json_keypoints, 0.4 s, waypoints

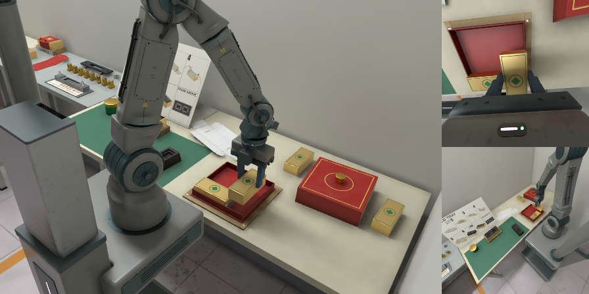R 333 -158 98, 0 0 -100, 2 -100 0, 51. Base. Camera -400 -596 777, 67 49 -56, 61 -79 3
{"arm": {"points": [333.0, -158.1, 218.0, 332.4, -122.5, 98.0, 334.0, -193.4, 97.9]}, "base": [0.0, 0.0, 0.000]}

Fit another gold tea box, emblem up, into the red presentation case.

{"arm": {"points": [330.7, -158.6, 191.6, 330.0, -125.1, 71.7, 331.6, -191.8, 71.6]}, "base": [0.1, 0.0, 0.000]}
